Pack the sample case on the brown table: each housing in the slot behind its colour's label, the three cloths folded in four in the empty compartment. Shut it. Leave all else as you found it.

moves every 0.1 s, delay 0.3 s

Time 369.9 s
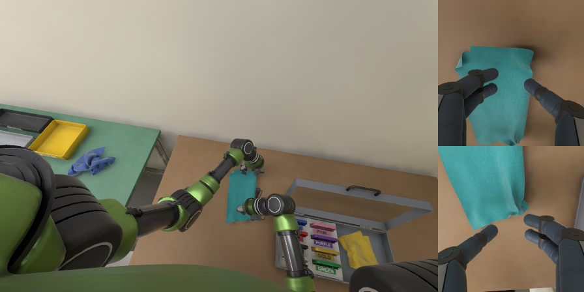C558 R528705288499600500598501479035t500473645i512525647m488526647e553646199 L534714341500600500598500479035t500527646i512475647m488474647e463646278

L488517492
L486513497
L484509503
L483505509
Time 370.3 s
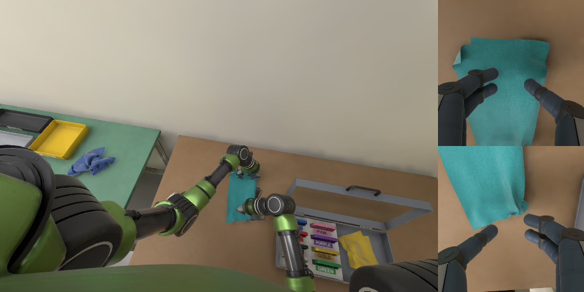C558 R528705288499600500598501479035t500473645i512525647m488526647e553646199 L530720338500600500598500479035t500527646i512475647m488474647e461647276

L482502512
L482500514
L482499514
L482499515
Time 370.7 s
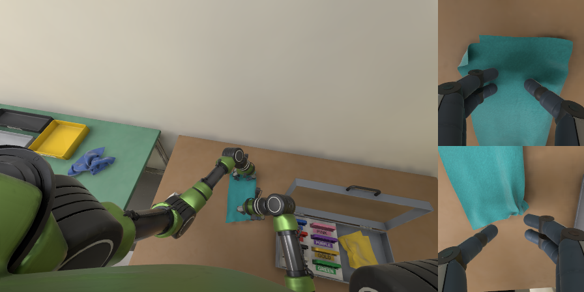C558 R528705289499600500598501479035t500473645i512525647m488526647e553646199 L524724339500600500598500479035t500527646i512475647m488474647e458647275

L482499514
L482499514
L481499514
L482499514
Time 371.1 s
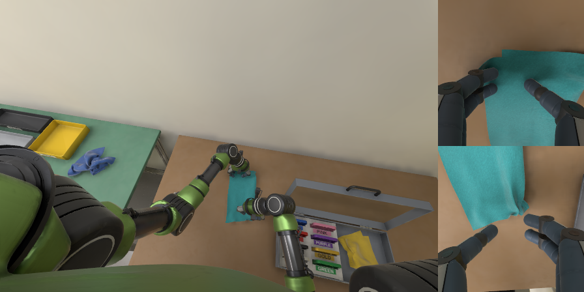C558 R528705289499600500598501479035t500473645i512525647m488526647e553646199 L519724344500600500598500479035t500527646i512475647m488474647e458647277

L482498513
L485493509
L488487505
L491482500
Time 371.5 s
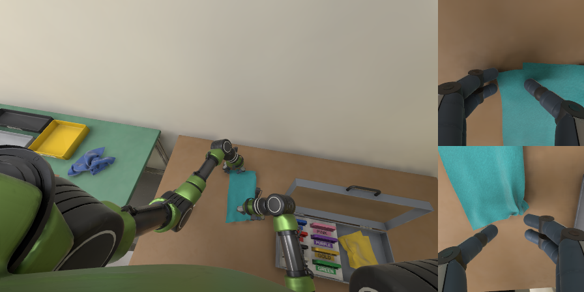C558 R528705288499600500598501479035t500473645i512525647m488526647e553646199 L513724349500600500598500479035t500527646i512475647m488474647e456647279

L492479497
L493478496
L493478496
L494480497
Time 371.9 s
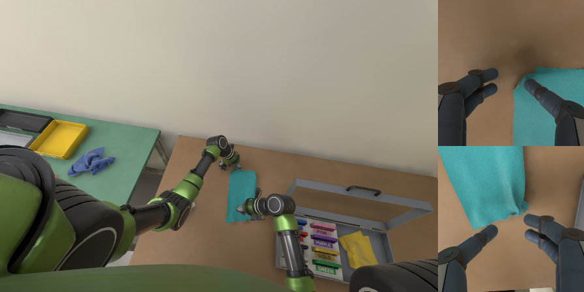C558 R528705288499600500598501479035t500473645i512525647m488526647e553646199 L508720352500600500598500479035t500527646i512475647m488474647e455647279

L495483497
L496487497
L497491498
L498494499
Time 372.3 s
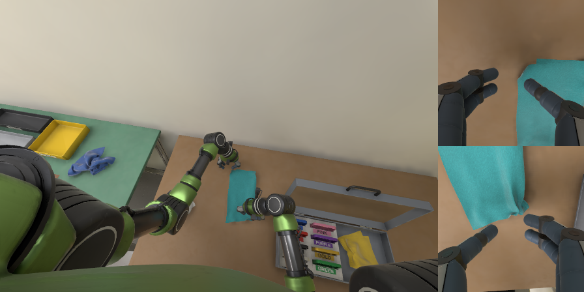C558 R528705289499600500598501479035t500473645i512525647m488526647e553646199 L506713351500600500598500479035t500527646i512475647m488474647e453648276

hold
hold
hold
B500499500
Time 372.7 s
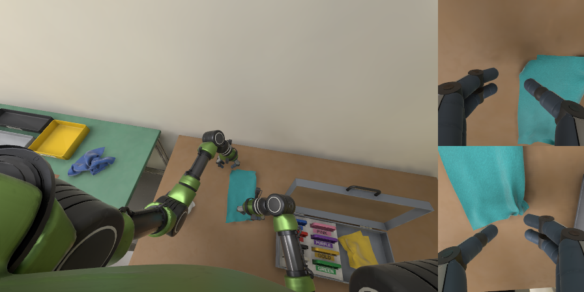C558 R528705289499600500598500479035t500473645i512525647m488526647e553646199 L505709350500600500598500479035t500527646i512475647m488474647e453648275

B500491500
B499477500
B498464500
L506499497 B498461500
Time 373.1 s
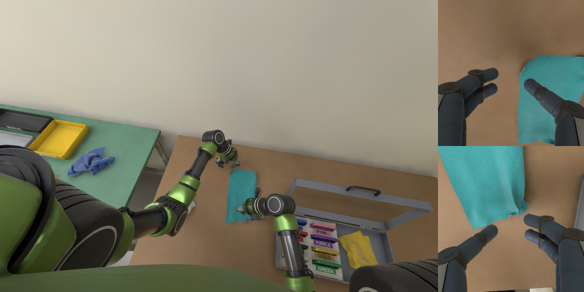C558 R529705288500600500598500479035t500473645i512525647m488526647e554646199 L505709350500600500598500479035t500527646i512475647m488474647e453648275

B498467500
B499481500
hold
hold
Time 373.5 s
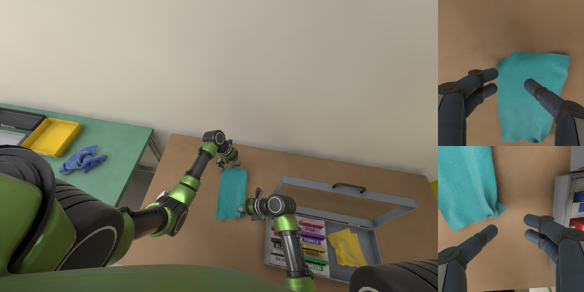C558 R527706289499600500598501479035t500473645i512525647m488526647e551646199 L504709351499600500598501479035t500527646i512475647m488474647e450648276

hold
hold
hold
hold
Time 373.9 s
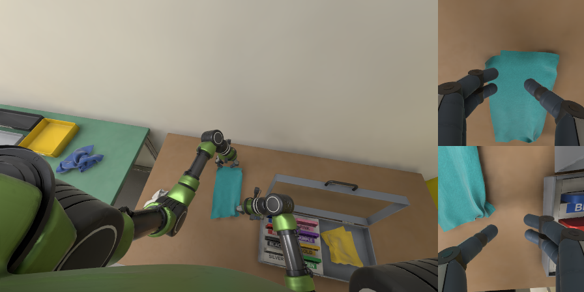C558 R527705289500600500598500479035t500473645i512525647m488526647e554646199 L504709351500600500598500479035t500527646i512475647m488474647e452648275

hold
hold
hold
hold
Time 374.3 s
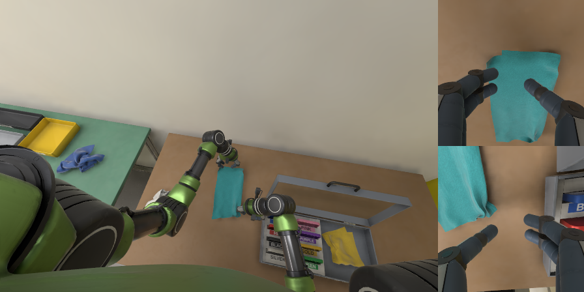C558 R528705289499600500598501479035t500473645i512525647m488526647e553646199 L504709350500600500598500479035t500527646i512475647m488474647e452648276

hold
hold
R500500499501497500500t500495500i500506500m500505500 L500499498502502500500t500505500i500495500m500495500
R499500499503495499500t500492500i500508500m500507500 L498499498503505501500t500508500i500492500m500493500
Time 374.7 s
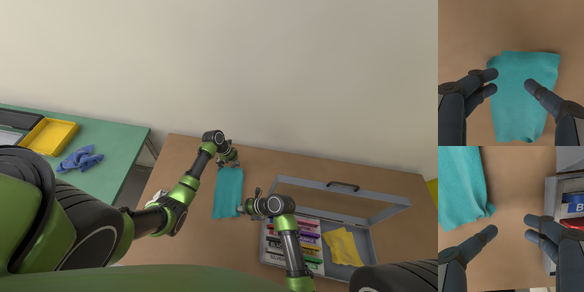C558 R529705288500600500598500479035t500473645i512525647m488526647e554646199 L505709350500600500598500479035t500527646i512475647m488474647e453648275

R498500499504491498500 L496500498505509501500
R496500499505488497500 L494500498507511501500m500496500
R495500499507485496500t500499500 L494500497508514501500
R495500499508483496500 L494499496509516501500
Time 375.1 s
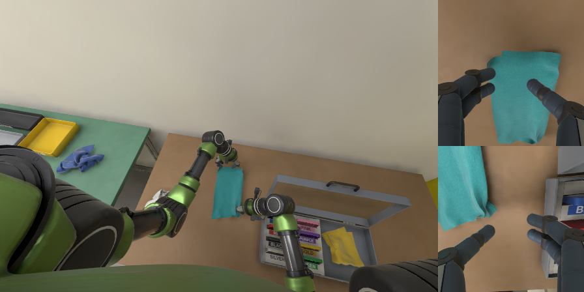C558 R528706289500600503599500484047t500467645i512532647m488531647e554646198 L504709350499600503596502473047t500533646i512469647m488469647e452648274

R495500499508482496500 L494498496510517501500
R494500499508481496500 L494498496510517501500
R494500500508481496500 L494498496510517501500
R493500500508482497500 L494498497509517501500
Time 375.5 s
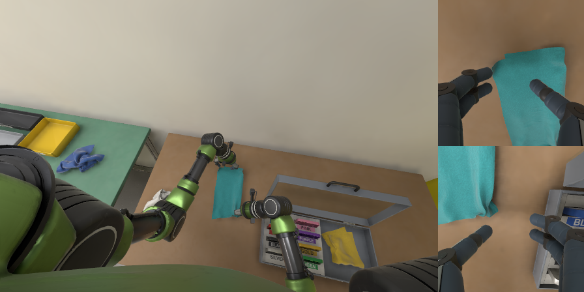C558 R527706289504599511600496501050t500466645i512533647m488533647e556646198 L502709350499599512591506459050t500534645i512467647m488467647e451649272

R494500500508482497500 L494498497509517502500
R494500500508482497500 L494498497509517502500
R494500500508482496500 L494498497510517501500
R493500500508482496500 L494499496510517501500
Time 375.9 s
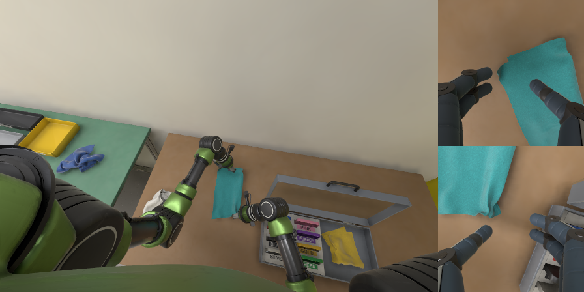C558 R525706289504598521597491523050t500466645i512533647m488533647e558645197 L500708349502597524580513442050t500534645i512467647m488467647e449650268

R493500500508481496500 L494498496510516501500
R494500500507481496500 L494498497510516501500
R495501501507482496500 L494498497509517501500
R495501501508482496500 L494498497509517502500
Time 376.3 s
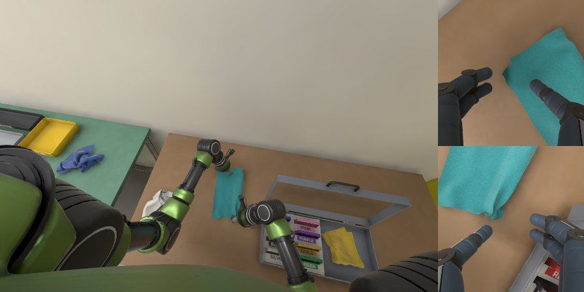C558 R522706290502594533587482545050t500466645i512533647m488533647e561645197 L498708349507593536564523427050t500534645i512467647m488467647e447651263

R495501501508482497500 L494498496509517502500
R495501500508482496500 L494499496510517502500
R495501500507482496500 L494498496510517501500
R495501500507482496500 L494499496509517502500
